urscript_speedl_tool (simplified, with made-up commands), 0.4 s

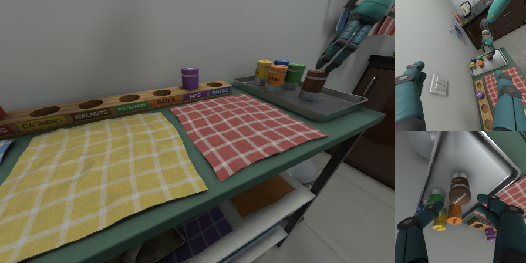R 332 70 433, -30 94 17, -48 1 -88, 63, tips 0 -41 145, 12 39 146, -12 40 147. L -18 -324 310, 67 43 61, 27 62 -73, 126, tips 0 75 145, 12 -74 147, -12 -74 147. Base. Head -26 34. Camera 176, 0 55 83, 100 0 0

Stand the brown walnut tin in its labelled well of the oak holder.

right: speedl(in_tool([0.030, -0.001, 0.071, 0.00, -0.01, 0.00]), a=5)
right: rq_move(126)
right: set_thumb([0.000, 0.000, 0.000])
right: set_index([0.000, 0.000, 0.000])
right: set_middle([0.000, 0.000, 0.000])
left: speedl(in_tool([0.000, 0.000, 0.000, 0.00, 0.00, 0.00]), a=5)
left: rq_move(0)
left: set_thumb([0.000, 0.000, 0.000])
left: set_index([0.000, 0.000, 0.000])
left: set_middle([0.000, 0.000, 0.000])
set_base([0.000, 0.000, 0.000])
set_head([0.00, 0.00])
